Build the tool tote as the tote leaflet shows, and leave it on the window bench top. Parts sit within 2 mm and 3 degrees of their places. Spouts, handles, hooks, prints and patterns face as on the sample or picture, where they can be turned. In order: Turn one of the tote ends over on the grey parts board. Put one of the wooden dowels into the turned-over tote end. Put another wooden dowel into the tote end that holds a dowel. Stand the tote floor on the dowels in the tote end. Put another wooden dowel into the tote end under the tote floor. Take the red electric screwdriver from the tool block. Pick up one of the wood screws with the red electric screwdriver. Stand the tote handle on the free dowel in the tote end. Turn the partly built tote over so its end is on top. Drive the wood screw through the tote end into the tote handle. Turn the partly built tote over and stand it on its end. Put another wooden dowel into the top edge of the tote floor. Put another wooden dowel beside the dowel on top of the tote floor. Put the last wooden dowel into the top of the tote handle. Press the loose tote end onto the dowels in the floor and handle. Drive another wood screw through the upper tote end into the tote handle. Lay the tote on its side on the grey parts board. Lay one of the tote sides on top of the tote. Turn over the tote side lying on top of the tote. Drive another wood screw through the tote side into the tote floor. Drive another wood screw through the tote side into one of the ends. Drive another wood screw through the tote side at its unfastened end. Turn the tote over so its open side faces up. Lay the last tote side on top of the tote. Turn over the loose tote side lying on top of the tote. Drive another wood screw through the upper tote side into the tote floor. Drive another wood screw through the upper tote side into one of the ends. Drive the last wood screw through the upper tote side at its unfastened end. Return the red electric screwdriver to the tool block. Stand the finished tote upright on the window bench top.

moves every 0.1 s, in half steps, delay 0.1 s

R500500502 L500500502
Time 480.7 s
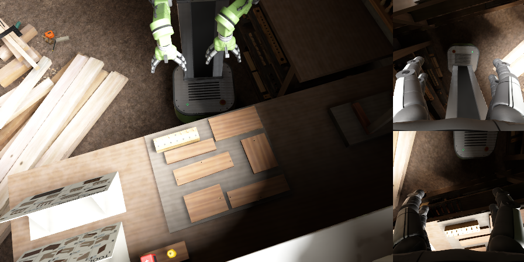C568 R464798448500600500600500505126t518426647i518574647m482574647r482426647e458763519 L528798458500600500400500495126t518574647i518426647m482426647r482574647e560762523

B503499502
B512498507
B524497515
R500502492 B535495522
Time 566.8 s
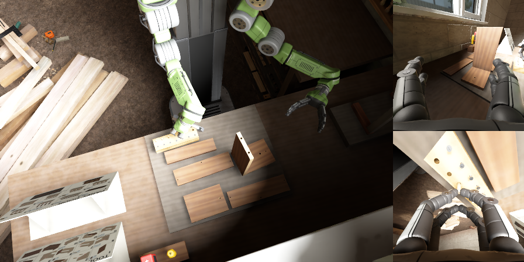C568 R474824381468594511467500405001t518493647i518510647m482506646r482494646e466769446 L615800380448504415415503553126t518574647i518426647m482426647r482574646e580778465

R522460506504488496500e502494496 L579492545500474500500
R544466511504476492500e502494496 L565492539500478500500
R574476515506464488500e504492494 L549494529500484500500
R598486516508454484500 L536496521500488500500
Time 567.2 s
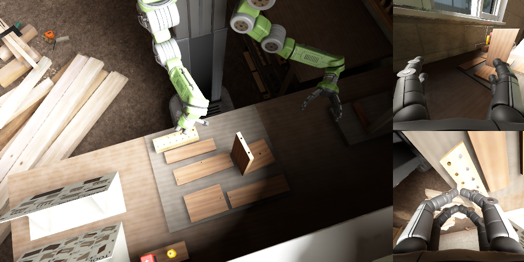C568 R481816382470595509479503402001t518493647i518510647m482506646r482494646e466768445 L631798389463504407407502537126t518574647i518426647m482426647r482574646e582777468

R610492510506452484500 L522496514500492500500
R614494504504452484500 L514496508
R618496496502454484500 L506498504500498500500
R618498490500454484500
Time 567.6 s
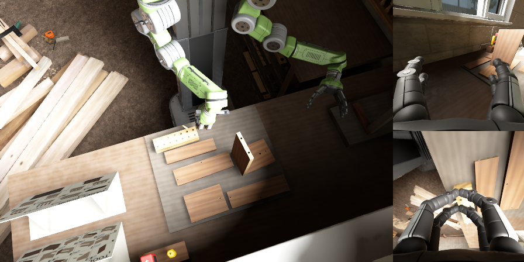C568 R505815383478597504515507401000t518496646i518507646m482506646r482494646e470767441 L636798391468504405405502532126t518574647i518426647m482426647r482574646e584777469

R616500484498456484500
R614502480496456486500e553506465
R612504476494454488500e559500465
R613506472490452490500t500505498i500492497m500493497r500507497
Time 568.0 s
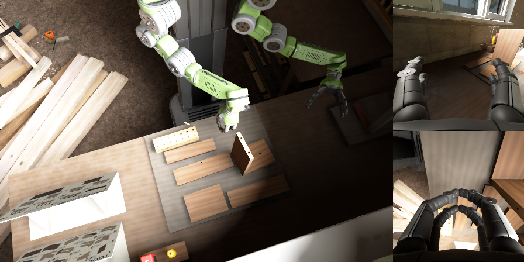C568 R527815380486599498542504409000t518496646i518507646m482506646r482494646e481768433 L636798391468504405405502532126t518574647i518426647m482426647r482574646e584777469

R611508464488452494500t500501500i500497499m500498499r500502499
R609512458486450496500
R603518450486446500500t500501499r500502499
R593526444484444502500
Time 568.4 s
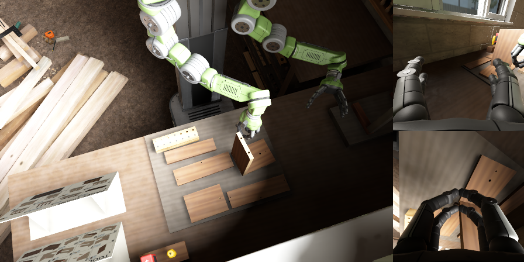C568 R553818371492599486574496433000t518494646i518507646m482507646r482493646e495770425 L636798391468504405405502532126t518574647i518426647m482426647r482574646e584777469

R575532437482450508500
R553538435482460512500
R529534443484476512500
R507530456488490510500
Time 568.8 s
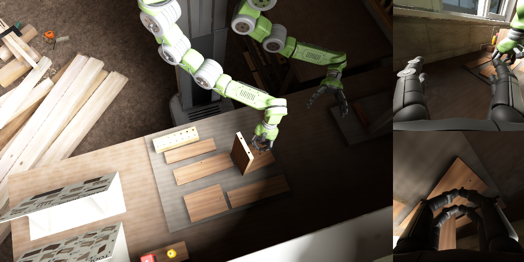C568 R568825358491596473592498461000t518494646i518507646m482506646r482493646e508769418 L636798391468504405405502532126t518574647i518426647m482426647r482574646e583777469

R494522472492496506500
R492512484494498504500
R494504492
hold
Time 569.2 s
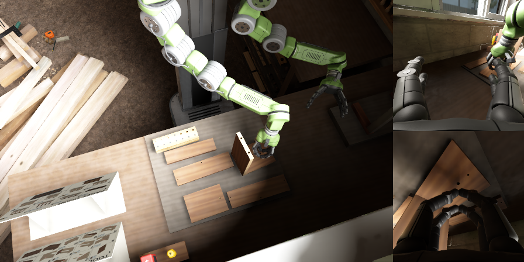C568 R568829352487594468593501463000t518494646i518507646m482506646r482493646e512769416 L636798391468504405405502532126t518574647i518426647m482426647r482574646e583777469

hold
hold
hold
hold
